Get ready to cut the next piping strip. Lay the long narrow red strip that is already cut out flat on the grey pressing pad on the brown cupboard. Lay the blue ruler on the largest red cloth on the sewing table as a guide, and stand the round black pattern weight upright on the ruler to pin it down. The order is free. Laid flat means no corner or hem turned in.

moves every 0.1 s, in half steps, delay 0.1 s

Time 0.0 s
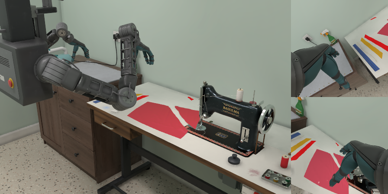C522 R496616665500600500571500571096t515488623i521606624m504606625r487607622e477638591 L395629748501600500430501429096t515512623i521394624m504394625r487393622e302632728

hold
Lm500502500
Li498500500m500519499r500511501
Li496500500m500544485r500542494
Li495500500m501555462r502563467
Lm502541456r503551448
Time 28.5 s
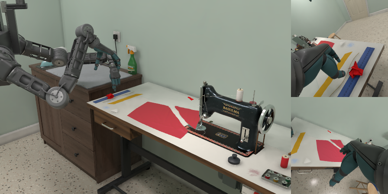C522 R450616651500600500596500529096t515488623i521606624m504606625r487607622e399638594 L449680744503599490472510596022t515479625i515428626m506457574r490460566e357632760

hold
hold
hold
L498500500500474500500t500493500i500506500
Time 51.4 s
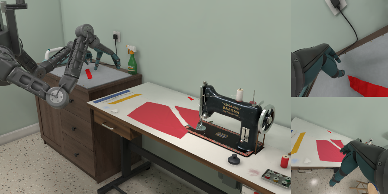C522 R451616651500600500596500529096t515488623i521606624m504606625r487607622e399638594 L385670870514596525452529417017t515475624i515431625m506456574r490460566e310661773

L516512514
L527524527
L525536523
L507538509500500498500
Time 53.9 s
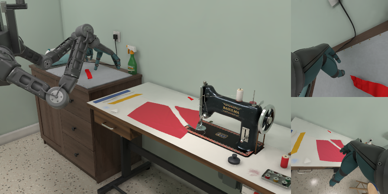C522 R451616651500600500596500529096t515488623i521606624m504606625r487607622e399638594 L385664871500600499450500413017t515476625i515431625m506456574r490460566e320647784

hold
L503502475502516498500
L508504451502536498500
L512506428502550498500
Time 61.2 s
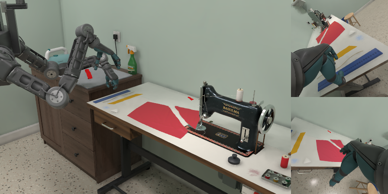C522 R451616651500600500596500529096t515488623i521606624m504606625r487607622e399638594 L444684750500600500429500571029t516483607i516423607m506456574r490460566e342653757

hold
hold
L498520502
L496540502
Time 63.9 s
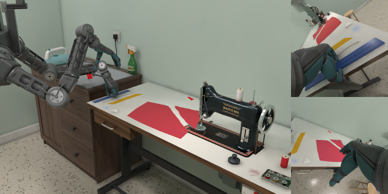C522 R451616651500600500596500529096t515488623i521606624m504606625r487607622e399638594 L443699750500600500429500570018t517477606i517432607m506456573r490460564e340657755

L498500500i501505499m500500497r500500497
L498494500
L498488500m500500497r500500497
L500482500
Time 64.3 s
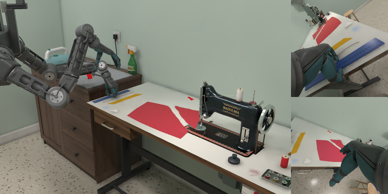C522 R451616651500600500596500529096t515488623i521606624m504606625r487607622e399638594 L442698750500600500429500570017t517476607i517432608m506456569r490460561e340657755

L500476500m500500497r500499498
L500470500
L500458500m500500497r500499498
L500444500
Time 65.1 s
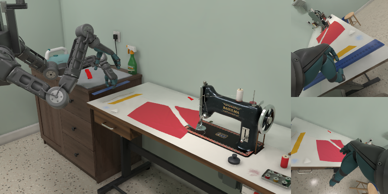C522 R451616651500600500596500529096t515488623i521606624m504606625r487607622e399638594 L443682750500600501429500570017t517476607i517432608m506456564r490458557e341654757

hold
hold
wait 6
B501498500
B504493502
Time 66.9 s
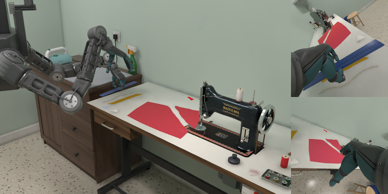C522 R470616638500600500595500532096t515488623i521606624m504606625r487607622e420638579 L458680736500600500426500567017t517476607i517432608m506456564r490458557e358653740

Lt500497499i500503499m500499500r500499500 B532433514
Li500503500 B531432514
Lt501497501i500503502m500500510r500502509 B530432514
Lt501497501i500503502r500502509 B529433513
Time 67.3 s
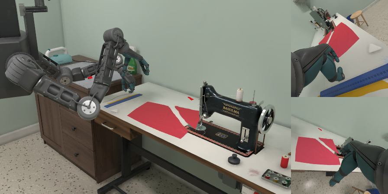C522 R491616622500600500593500536096t515488623i521606624m504606625r487607622e443638562 L476680721500600500424500564010t517472605i518438606m506456564r490458557e375653720

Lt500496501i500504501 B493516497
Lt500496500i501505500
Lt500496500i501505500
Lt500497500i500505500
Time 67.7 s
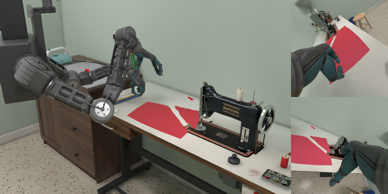C522 R499613614502600500594499535096t515488623i521606624m504606625r487607622e447637558 L485679710502600499424502565004t517468607i518442608m506456574r490460566e379653716

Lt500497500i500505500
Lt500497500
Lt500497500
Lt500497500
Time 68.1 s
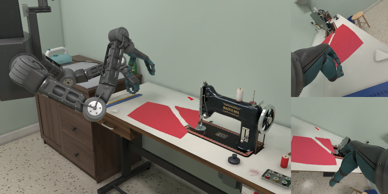C522 R496614618501600500593499536096t515488623i521606624m504606625r488607622e445637560 L481679715501600499424501565000t517464607i519447608m506456574r490460566e376653718

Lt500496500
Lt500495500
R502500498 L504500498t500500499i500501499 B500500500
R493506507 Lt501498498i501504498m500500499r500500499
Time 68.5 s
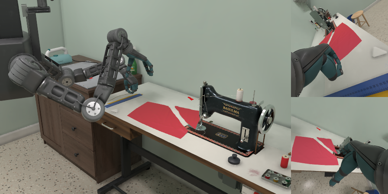C522 R494616620500600500593500536096t515488623i521606624m504606625r488607622e446638560 L478680718500600500423500564000t517460607i519448609m506456574r490460566e376653718

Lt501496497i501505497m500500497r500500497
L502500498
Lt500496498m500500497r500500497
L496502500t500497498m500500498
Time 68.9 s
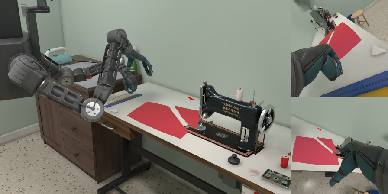C522 R493617621500600500593500537096t515488623i521606624m504606625r488607622e445638560 L477680720500600500423500564000t518460606i519449608m506456572r490460564e376653719

R498500502 L484504514500504500500t499505501i499494500m500501500r500500499
L475508523500506500500t499516501i498481501m500500502r500500503
L471510528500508500500t498520501i497477500m500501503r500500504
L471512528500508500500t499517500i498480500m500500502
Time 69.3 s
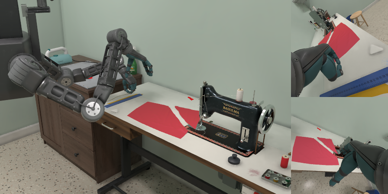C522 R493616621500600500593500537096t515488623i521606624m504606625r488607622e446638560 L475681722500600500425500566000t517465607i518443608m506457571r490460563e374654720

L471512528500508500500t500510500m500500502
L471516528500508500500t500504500i500497500
L475518523
L478522521498504500500
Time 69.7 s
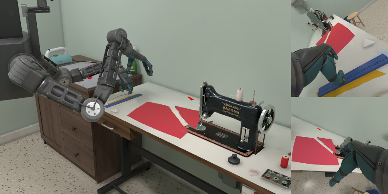C522 R493616621500600500593500537096t515488623i521606624m504606625r488607622e446638560 L469683727501600500428500570027t516482607i516423608m506457574r490460566e370655723

L484526514
L487524512
L493514507
hold
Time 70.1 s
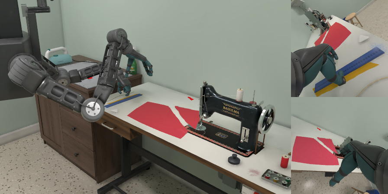C522 R493616621500600500593500537096t515488623i521606624m504606625r488607622e446638560 L465688730501600499430501571027t516482607i517424608m506457574r490460566e367657724

hold
L498522502502500502500
L496542504502502502500
L495548505
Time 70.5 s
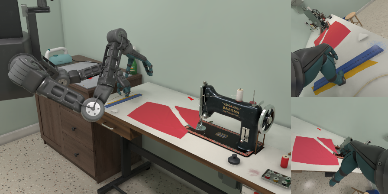C522 R493616621500600500593500537096t515488623i521606624m504606625r488607622e446638560 L465691731500600500430500571027t516482607i517424608m506457574r490460566e367657724

L498536504
L500526502
L500522500
L500514500
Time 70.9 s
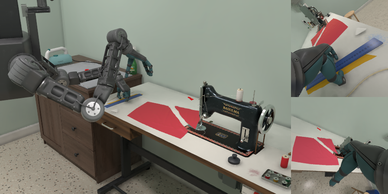C522 R493616621500600500593500537096t515488623i521606624m504606625r488607622e446638560 L464698732500600500430500572027t516482607i517424608m506457574r490460566e366658723

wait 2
Li499499501
hold
Lt501494500i500504501
L496506500
L496506502i501505501
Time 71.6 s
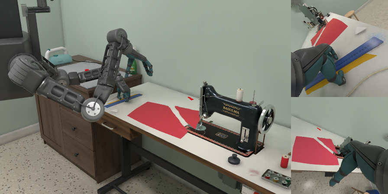C522 R493616621500600500593500537096t515488623i521606624m504606625r488607622e446638560 L465699732500600500430500572026t516482607i516425607m506457574r490460566e366658723

L494506503i500505501
L494506503i500505501
L494506503t499503500i500505501
L494506503t500500499i500502499r500500499
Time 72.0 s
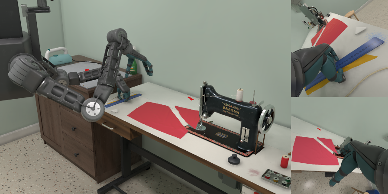C522 R493616621500600500593500537096t515488623i521606624m504606625r488607622e446638560 L464699732500600500430500572018t517477607i517431607m506457574r490460566e366658723

L492506503t500496499i500503499m500500497r500500497
L492504503i501503499
L494504503m500500497r500500497
Lm500500497r500500497
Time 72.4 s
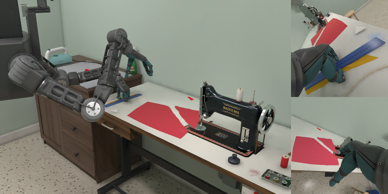C522 R493616621500600500593500537096t515488623i521606624m504606625r488607622e446638560 L464699733500600500430500572018t517477606i517431607m506457572r490460564e365658723

Lt500496499m500500497
Lm500500497r500500497
Li500505499m500500497r500499497
L496502500m500500497
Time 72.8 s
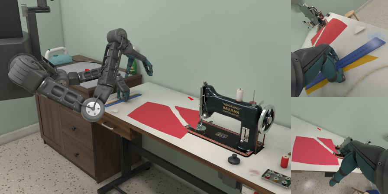C522 R493616621500600500593500537096t515488623i521606624m504606625r488607622e446638560 L464699733500600500430500572017t517476606i518431607m506457568r490460561e365658723

L496494500r500499498
L496488502m500499498r500499499
L500482502
L502478502
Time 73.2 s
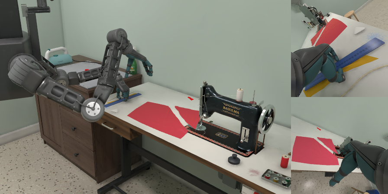C522 R493616621500600500593500537096t515488623i521606624m504606625r488607622e446638560 L463698733500600500430499572017t517476607i517432608m506456565r490458558e365658724

L502470500
L500462500
L500456500
L500464500
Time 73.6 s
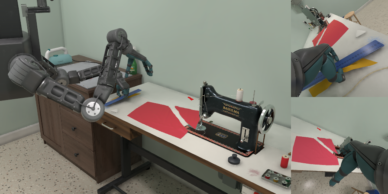C522 R493616621500600500593500537096t515488623i521606624m504606625r488607622e446638560 L463692733500600501430499572018t517476607i517432608m506456564r490458558e365657725

L500480500
L500494498
hold
hold
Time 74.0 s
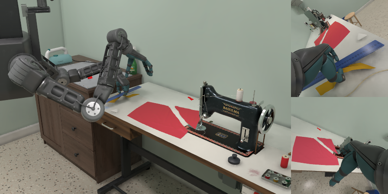C522 R493616621500600500593500537096t515488623i521606624m504606625r488607622e446638560 L463688733500600501430499572018t517476607i517432608m506456564r490458558e366656725

hold
L500514500t500494498i501507498m500500501
L500528500t501487495i502513494r500500501
L500538498t502481492i504518491
L502536498i504519490r500500499
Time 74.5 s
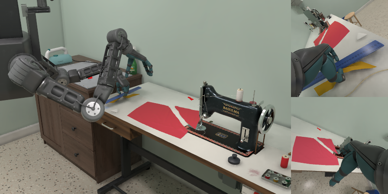C522 R493616621500600500593500537096t515488623i521606624m504606625r488607622e446638560 L463690733500600501430499572018t517476607i517432608m506456565r490458558e366657725

L502530498t502480492m500500499
L502524500t502479491i502520489
L500518500m500500498r500499499
L500516500t502478490
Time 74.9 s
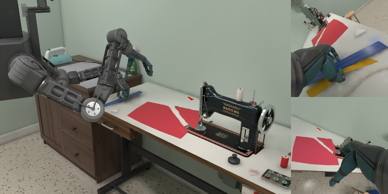C522 R493616621500600500593500537096t515488623i521606624m504606625r488607622e446638560 L464696732500600500430500572017t517476607i522433608m506456565r490458557e365657724

L500510500t502485494i494515491m500500502r500500502
Lt501497498i490502497m500500506r500502506
Lt501506500i491492499m500499508r500502506
Lt500508500i497490499m500500506r500501506
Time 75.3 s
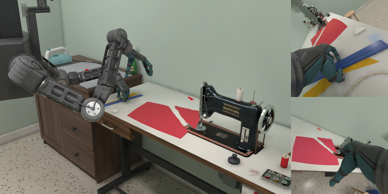C522 R493616621500600500593500537096t515488623i521606624m504606625r488607622e446638560 L464698732500600500430500572017t515476607i520432608m506456566r490458559e365658724

Lt500509500i498489500m500501505r500501505
Lt500504500i498495500
Li499499500
Li500501500
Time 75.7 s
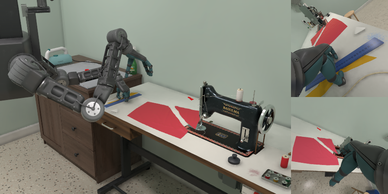C522 R493616621500600500593500537096t515488623i521606624m504606625r488607622e446638560 L463698732500600500430499572030t516484607i516422607m506457574r490460566e365658724

L500500500498502500500
hold
hold
L498490502
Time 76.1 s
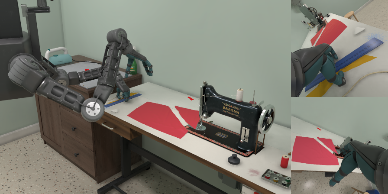C522 R493616621500600500593500537096t515488623i521606624m504606625r488607622e446638560 L463698732500600500431500572030t515484607i516422607m506457574r490460566e366658724

L496480504
L496470504
L498468502
L500478500
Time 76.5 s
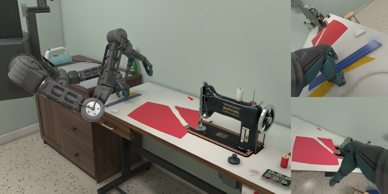C522 R493616621500600500593500537096t515488623i521606624m504606625r488607622e446638560 L463694733500600500431500572030t515484607i516422607m506457574r490460566e365657724

hold
hold
hold
L505488509500492498500
L511476521498482496500
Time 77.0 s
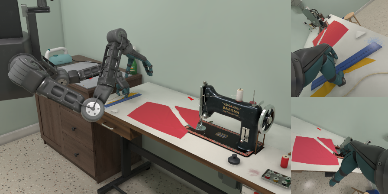C522 R493616621500600500593500537096t515488623i521606624m504606625r488607622e446638560 L463692733500600500431500572030t515484607i516422607m506457574r490460566e365657725

L511468529497478494500
L511470529497480494500
L508480519
L503492508500494500500
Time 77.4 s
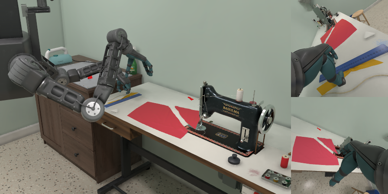C522 R493616621500600500593500537096t515488623i521606624m504606625r488607622e446638560 L465686738503600498422504562030t515484607i516422607m506457574r490460566e365656726

hold
L500502498500500500500
hold
hold
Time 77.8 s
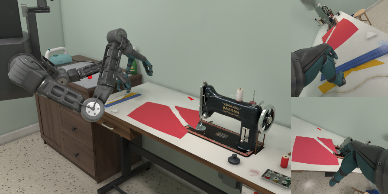C522 R493616621500600500593500537096t515488623i521606624m504606625r488607622e446638560 L466686739503600498421504561030t515484607i516422607m506457574r490460566e365656726

Lt501500501i500499502
Lt502504508i499494510
Lt502513515i498483516
Lt498522515i499478514
Lt498522508
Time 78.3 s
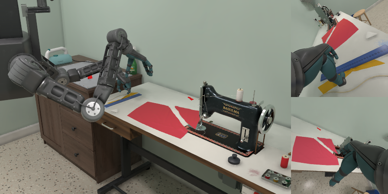C522 R493616621500600500593500537096t515488623i521606624m504606625r488607622e446638560 L466686739503600498421504561039t517489616i515414618m506457574r490460566e365656726

Lt499514501i501493501
Lt500507499i501496499
hold
hold
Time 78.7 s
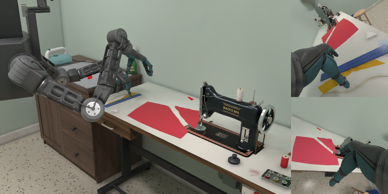C522 R493616621500600500593500537096t515488623i521606624m504606625r488607622e446638560 L466686739503600498421504561069t516511624i515397625m506457574r490460566e365656726

hold
L504504516496500496500t500487501i500511501
L507508527493500493500t500484501
L507506525493500493500t500486501i500514501
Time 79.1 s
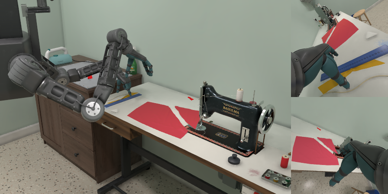C522 R493616621500600500593500537096t515488623i521606624m504606625r488607622e446638560 L466686739504600497421505561067t516509624i515397625m506457574r490460566e365656726

Lt500495500i500504500
Lt500490500i500513500m500500499r500500499
Lt500496500i500505500m500500501r500500499
Lt500494500i500506500m500500501
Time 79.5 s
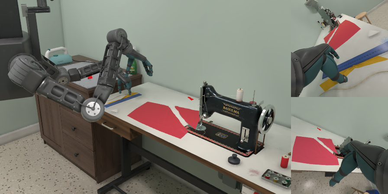C522 R493616621500600500593500537096t515488623i521606624m504606625r488607622e446638560 L467687742507600494421509561046t516495625i515411625m506457574r490460566e366655727

Lt500501500i500499500m500500501r500500501
Lr500500501
L500504498t500490500i500512500
L502512498
L502514498t500489500i500512500
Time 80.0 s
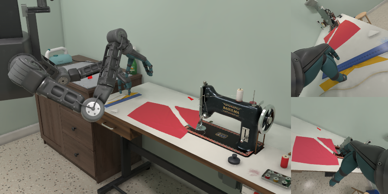C522 R493616621500600500593500537096t515488623i521606624m504606625r488607622e446638560 L467687742507600494421509561038t515490625i515418625m506457575r490460566e366655727

L500510500t500490500i500512500
Lt500491500i500505500
Lt500491500i500506500
Lt500496499i501507499m500500499r500500499
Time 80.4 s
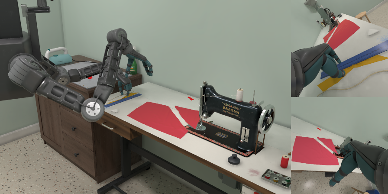C522 R493616621500600500593500537096t515488623i521606624m504606625r488607622e446638560 L467689742507600494421509561016t515476625i515433626m506457575r490460566e366655726

Lt501487496i502517495m500500497r500500497
Lt500496499i500504499m500500499r500500499
L502500500t499503501i499496501m500500501r500500501
L506510499500500498500t499505502i499491503
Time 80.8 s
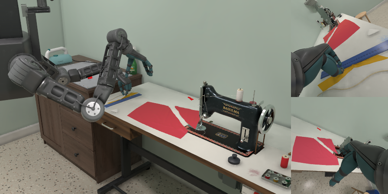C522 R493616621500600500593500537096t515488623i521606624m504606625r488607622e446638560 L467689742507600494421509561000t516465622i517445623m506457572r490460564e366655726

L508520499i499495501
L506526499500500498500
L504524500
L502516500
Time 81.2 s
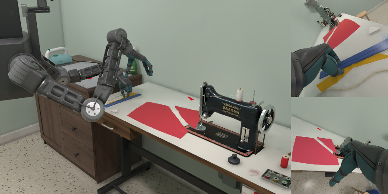C522 R493616621500600500593500537096t515488623i521606624m504606625r488607622e446638560 L468692742508599494421510561008t515470624i515437625m506457574r490460566e367655726

L500506500
hold
Lt499501500
Lt499501500
Lt499505500i500496500
L502504498502500502500t499506500
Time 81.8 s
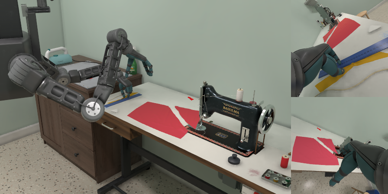C522 R493616621500600500593500537096t515488623i521606624m504606625r488607622e446638560 L469694742508599494421510561008t516470624i515437625m506457574r490460566e367655725

L504502496502500504500t499509500i500494500
L504502496502500504500t499509500
L504502496t499511500i500495500
L504502496502500502500
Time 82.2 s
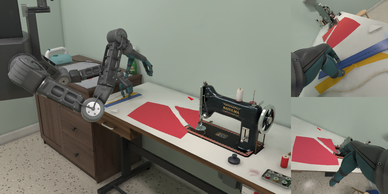C522 R493616621500600500593500537096t515488623i521606624m504606625r488607622e446638560 L469694741507600495421508561017t515476624i515431625m506457574r490460566e368655725

L504502496502500502500t500510500i500495500
L504502496502500502500
L505502495500500502500t500508500i500495500
L505502495500500502500t500506501
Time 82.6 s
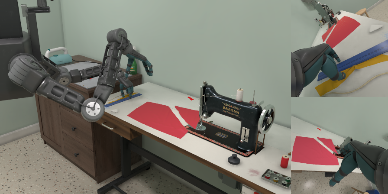C522 R493616621500600500593500537096t515488623i521606624m504606625r488607622e446638560 L470694741505600497421506561029t514485624i515426625m506457574r490460566e369655725

L506502497t500507501i499495500
L504502498502500502500i500497500
L502502498t501502500
Lt500499500
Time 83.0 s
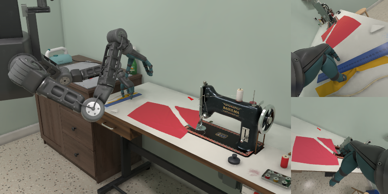C522 R493616621500600500593500537096t515488623i521606624m504606625r488607622e446638560 L471694740504600498421505561038t514492624i515421625m506457574r490460566e370654725

Lt501498500
Lt501497500
Lt501496500
Lt501495500
Lt501495500
